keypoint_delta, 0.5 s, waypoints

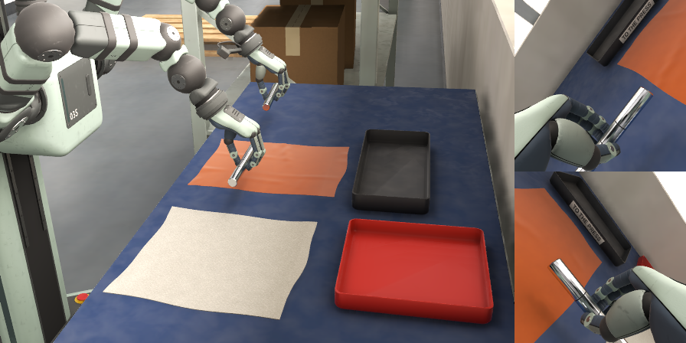R -46 536 1165, 0 100 0, 98 0 -21, 12, tips 13 26 104, 17 51 105, 4 51 104, -10 52 102. L 14 525 1507, -1 100 0, -97 -1 23, 12, tips 12 -25 104, 17 -50 105, 3 -49 104, -10 -49 102. Base. Camera 606, -2 43 90, 100 4 0

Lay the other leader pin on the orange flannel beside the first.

R550520601512500496488500500t501519493i500488495m500494497r500499500 L500499501511501496487501502t499480493i500511495m501505498r500504498 B500501500
